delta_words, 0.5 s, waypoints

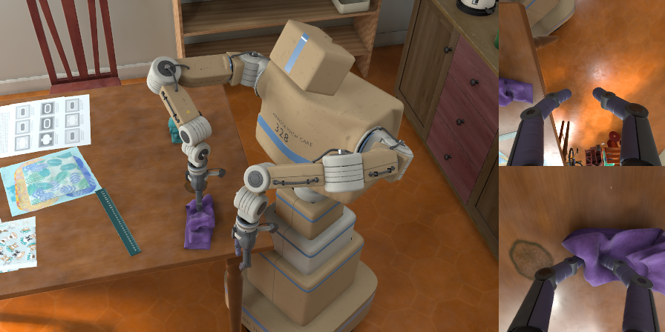R -149 1473 1271, 0 100 -1, 4 -1 -100, 22, tips 0 -4 147, 0 35 146. L -12 1344 945, -11 99 -4, 24 -1 -97, 30, tips 0 24 146, 0 -23 147. Base. Camera 2265, 1 72 70, 100 -1 0

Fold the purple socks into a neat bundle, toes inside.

R down 2 away 1 tipaway 1 close 22t500532479i500450478 L right 0 open 1t500500500i500499500 B500500500
